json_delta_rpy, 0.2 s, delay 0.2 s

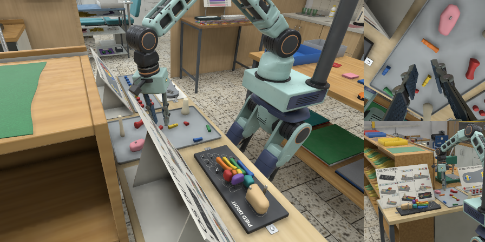R 558 56 954, -17 -3 -99, 81 -58 -12, 31. Base. Camera 764 697 1389, -34 -76 -55, -92 39 3

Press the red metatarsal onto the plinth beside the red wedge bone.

{"arm": {"position": {"x": 19.7, "y": -38.5, "z": -6.5}, "rotation": {"roll": 0.1, "pitch": 1.1, "yaw": -5.6}}}
